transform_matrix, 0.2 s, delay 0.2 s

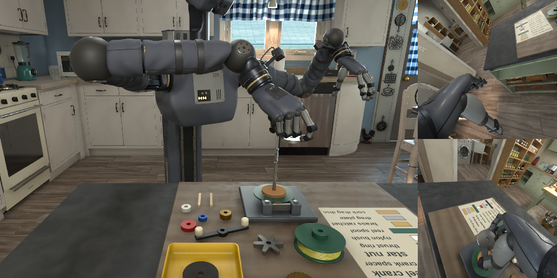R 559 -42 162, -2 30 -95, 100 7 0, 27, tips 16 18 107, 16 76 108, 7 45 63, -10 42 56, -22 42 51. L 378 425 211, 0 0 -100, -100 0 0, 96, tips 15 12 123, 21 -106 124, 4 -106 125, -13 -107 122, -28 -104 102. Base. Camera 989 -514 344, -83 49 -28, 51 86 0
right matrix: -0.069 0.997 -0.017 0.559 0.952 0.071 0.296 -0.042 0.297 0.004 -0.955 0.162; gripper: 0.027; thumb: 0.016 0.018 0.107; index: 0.016 0.076 0.108; middle: 0.007 0.045 0.063; ring: -0.010 0.042 0.056; little: -0.022 0.042 0.051
left matrix: 0.000 -1.000 -0.001 0.378 -1.000 0.000 -0.002 0.425 0.002 0.001 -1.000 0.211; gripper: 0.096; thumb: 0.015 0.012 0.123; index: 0.021 -0.106 0.124; middle: 0.004 -0.106 0.125; ring: -0.013 -0.107 0.122; little: -0.028 -0.104 0.102
base: 0.000 0.000 0.000

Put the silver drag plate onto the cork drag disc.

right matrix: -0.025 1.000 -0.006 0.553 0.956 0.026 0.291 -0.078 0.291 0.002 -0.957 0.161; gripper: 0.012; thumb: 0.017 0.028 0.105; index: 0.018 0.065 0.104; little: -0.021 0.041 0.052
left matrix: 0.000 -1.000 -0.001 0.378 -1.000 0.000 0.000 0.425 0.000 0.001 -1.000 0.211
